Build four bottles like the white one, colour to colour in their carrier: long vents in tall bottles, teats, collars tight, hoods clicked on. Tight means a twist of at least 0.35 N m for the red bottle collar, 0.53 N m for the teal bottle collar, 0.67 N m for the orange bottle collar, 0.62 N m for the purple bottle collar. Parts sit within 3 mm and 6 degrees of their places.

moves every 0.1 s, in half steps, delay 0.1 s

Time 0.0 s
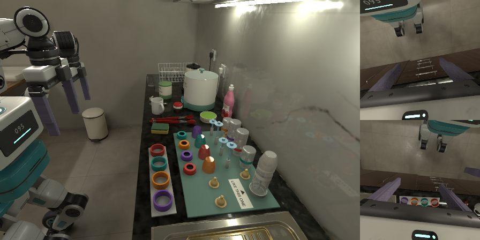C530 R415572368500600500492500600128e358533329 L394589430500600500491500600128e348540487

hold
R500496500 L500496500
R500488500e500488500 L500488500e500488500
R500478500e500474500 L500478500e500474500
R500466500e500464498 L500466500e500464500
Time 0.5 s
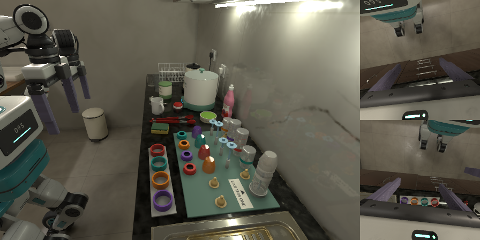C530 R415569368500600500491500600128e358530329 L394587430500600500491500600128e348537487

R500458500e502460500 L500456500e500460500
R500448500e501458504 L500448500e500458498
R500450500e501458504 L500452500e500458498
R500458500e502460502 L500458500e500458498
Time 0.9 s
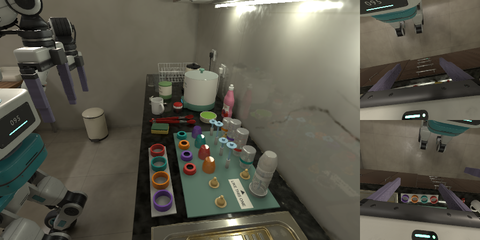C530 R415558368500600500491500600128e358521329 L394576430500600500491500600128e348528487

R500462500e500460500 L500460500e500460500
R500460500e500460500 L500458500e500460500
R500460500e500460500 L500462500e500460500
R500460500e500460500 L500462500e500460500
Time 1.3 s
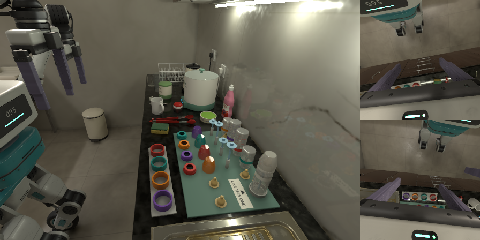C530 R415549368500600500491500600128e358512330 L394567430500600500491500600128e348519486

R500460500e500460500 L500460500e500460500
R500462502e500460498 L500462500e500460500
R500460502e500460500 L500460500e500460500
R500460500e500460500 L500458500e500460500
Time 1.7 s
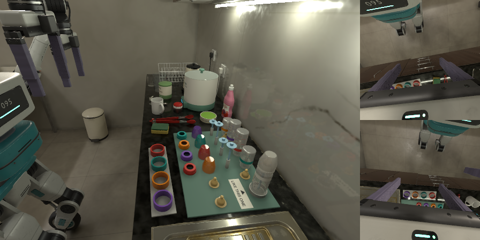C530 R415541368500600500491500600128e358503330 L394558430500600500491500600128e348510486

R500462498e500460498 L500462500e500460500
R500460500e500460500 L500462500e500460500
R500460500e500460500 L500460500e500460500
R500462500e500460500 L500460500e500460500
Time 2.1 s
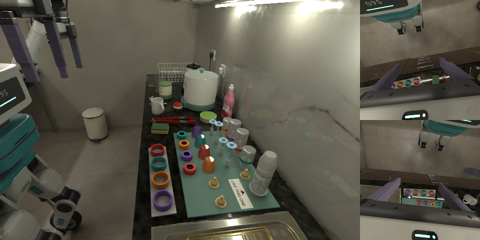C530 R415532368500600500491500600128e358494330 L394549430500600500491500600128e348502486

R500466500e498460498 L500466500e500462502
R500474500e497460493 L500476500e501464504
R500486500e497474495 L500486500e501478504
hold
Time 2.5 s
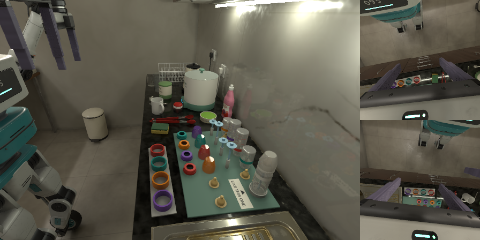C530 R415526368500600500491500600128e358487329 L394544430500600500491500600128e348494487

hold
hold
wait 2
L502500500
L512502502499500496500
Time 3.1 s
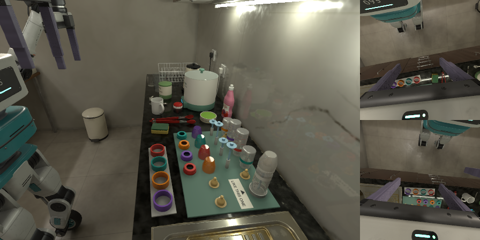C530 R415526368500600500491500600128e358487329 L394544430500600500491500600128e348495487

L532508505495500491500
L553514508492500485500
L577518512490500476500
L598518518489502468500
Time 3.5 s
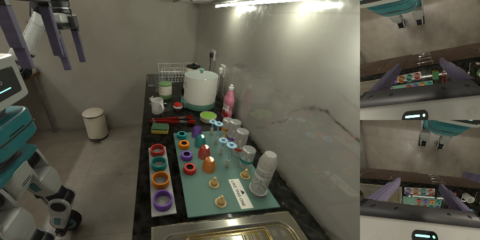C530 R415526368500600500491500600128e358487329 L403546431509600496492505600128e350498491

L616518524488504460500
L629514530487504453500
L638508538488506449500e514552553
L641500545493508444500e511560556
